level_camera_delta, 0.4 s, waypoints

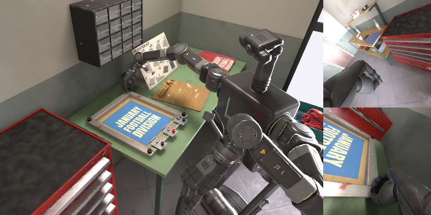R -178 922 1377, 0 100 0, -84 0 -54, 16, tips 15 29 124, 25 60 125, 6 60 125, -10 43 56, -22 42 51. L 108 574 374, 0 100 0, 87 0 49, 0, tips 13 -49 121, 21 -45 123, 5 -50 125, -12 -51 122, -28 -88 110. Base. Camera 975, 3 61 79, 100 -5 0

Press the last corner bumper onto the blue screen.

R502502500500500500485t502513496i498493497m500493497r500499500l500500500 L500500500499500500501t508467477i498518489m500512494r500500500l500501501 B500500500
